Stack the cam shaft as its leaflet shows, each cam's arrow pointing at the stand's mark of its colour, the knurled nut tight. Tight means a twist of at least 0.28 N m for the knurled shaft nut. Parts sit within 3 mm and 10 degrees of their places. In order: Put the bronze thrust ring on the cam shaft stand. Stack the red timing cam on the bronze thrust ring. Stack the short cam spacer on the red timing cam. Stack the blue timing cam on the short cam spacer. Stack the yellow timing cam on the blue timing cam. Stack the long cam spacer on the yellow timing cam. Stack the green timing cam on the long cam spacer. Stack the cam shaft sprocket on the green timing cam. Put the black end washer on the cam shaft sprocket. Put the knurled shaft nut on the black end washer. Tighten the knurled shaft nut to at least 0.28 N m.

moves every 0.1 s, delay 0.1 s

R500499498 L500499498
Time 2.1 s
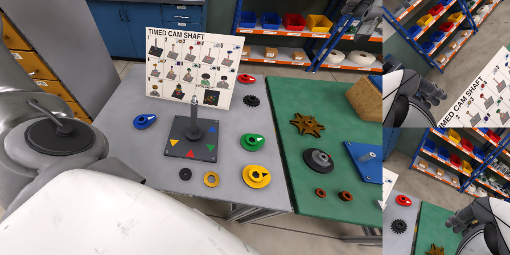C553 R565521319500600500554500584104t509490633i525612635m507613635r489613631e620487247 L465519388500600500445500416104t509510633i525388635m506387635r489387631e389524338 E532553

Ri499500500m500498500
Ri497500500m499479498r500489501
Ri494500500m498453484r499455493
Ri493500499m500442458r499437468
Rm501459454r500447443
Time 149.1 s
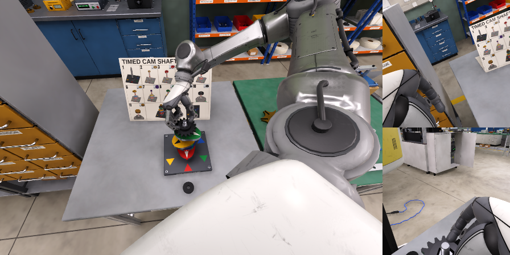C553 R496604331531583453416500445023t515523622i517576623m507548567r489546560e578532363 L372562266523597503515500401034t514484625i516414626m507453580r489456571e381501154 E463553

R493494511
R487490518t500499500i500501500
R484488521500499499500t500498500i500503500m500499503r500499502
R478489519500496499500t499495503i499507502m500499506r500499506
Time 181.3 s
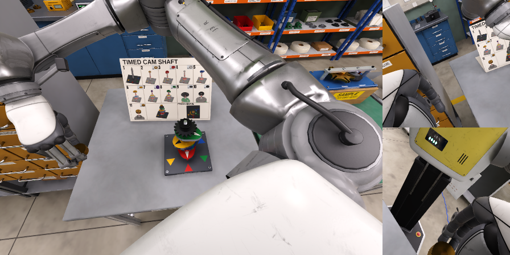C553 R428585299499600500547500412033t514525634i525575635m506575635r489546560e489523353 L372562266523597503515500401034t514484625i516414626m507453580r489456571e382501154 E463553

Rt500530491 B500500469
Rt500530491 B500500457
Rt500530491 B500500446
Rt500530491 B500500437
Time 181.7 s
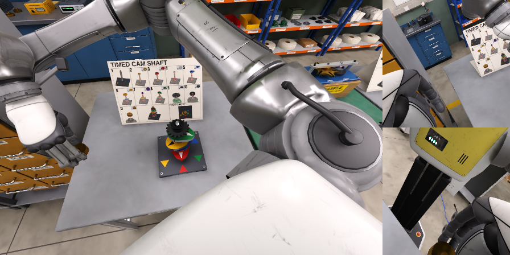C553 R428585299500600500547500412033t514525634i525575635m506575635r489546560e489523353 L372562266523597503515500401034t514484625i516414626m507453580r489456571e382501155 E463553

Rt500530491 B500500429
Rt500530491 B500500424
Rt500530491 B500500421
Rt500530491 B500500421
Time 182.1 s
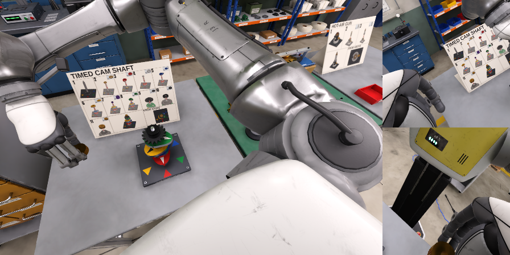C553 R428585299499600500547500412033t514525634i525575635m506575635r489546560e489523353 L372562266523597503515500401034t514484625i516414626m507453580r489456571e382501154 E463553

Rt500530491 B500500422
Rt500530491 B500500427
Rt500530491 B500500434
Rt500530491 B500500442
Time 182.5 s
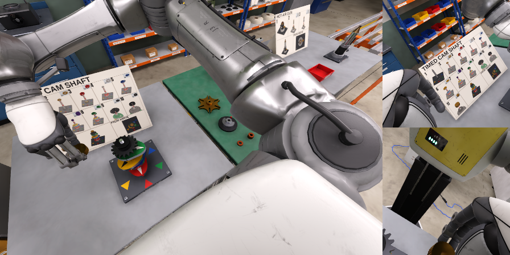C553 R428585299499600500547500412033t514525634i525575635m506575635r489546560e492523353 L372562266523597503515499401034t514484625i516414626m507453580r489456571e380501157 E463553

Rt500530491 B500500452
Rt500530491 B500500464
Rt500530490 B500500478
Rt500530490 B500500490
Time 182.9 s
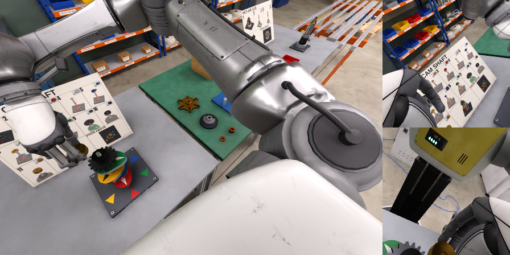C553 R428585299499600500547500412033t514525634i525575635m506575635r489546560e489523353 L372562266523597503515499401034t514484625i516414626m507453580r489456571e382501154 E463553

Rt500530491
Rt500530491
Rt499529491
Rt499530491
